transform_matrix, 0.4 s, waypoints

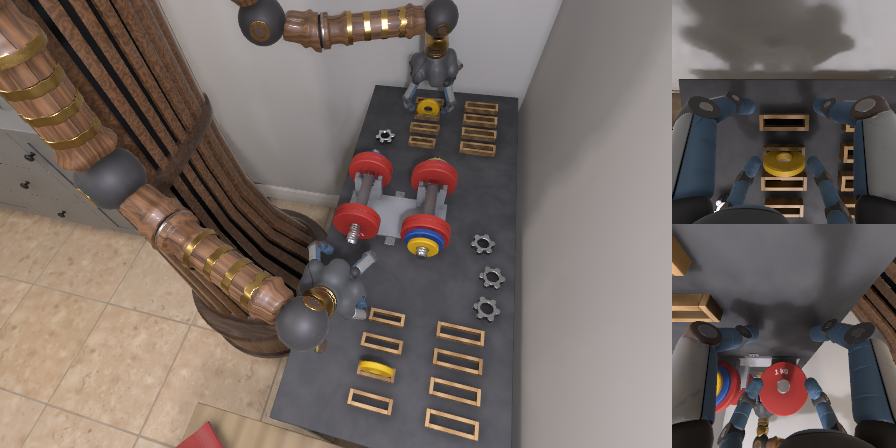R 438 -208 852, 1 67 -74, -71 53 47, 102, tips 0 -61 179, 61 0 179, 0 61 179, -61 0 179. L 550 424 853, 0 26 -97, 71 68 18, 116, tips 0 68 179, 67 0 179, 0 -68 178, -68 0 179. Base. Camera 583 -547 1621, -21 50 -84, 96 26 -9
right matrix: -0.705 -0.709 0.008 0.438 -0.524 0.528 0.668 -0.208 -0.478 0.467 -0.744 0.852; gripper: 0.102; thumb: 0.000 -0.061 0.179; index: 0.061 0.000 0.179; middle: 0.000 0.061 0.179; ring: -0.061 0.000 0.179
left matrix: -0.708 0.706 0.002 0.550 0.683 0.684 0.258 0.424 0.181 0.183 -0.966 0.853; gripper: 0.116; thumb: 0.000 0.068 0.179; index: 0.067 0.000 0.179; middle: 0.000 -0.068 0.178; ring: -0.068 0.000 0.179
base: 0.000 0.000 0.000

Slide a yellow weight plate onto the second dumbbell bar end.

right gripper: 0.103; thumb: 0.000 -0.061 0.178; index: 0.062 0.000 0.179; ring: -0.061 0.001 0.179
left matrix: -0.708 0.707 0.003 0.551 0.683 0.683 0.258 0.423 0.181 0.184 -0.966 0.849; gripper: 0.095; thumb: 0.000 0.055 0.179; index: 0.055 0.000 0.179; middle: 0.000 -0.055 0.178; ring: -0.055 0.000 0.179
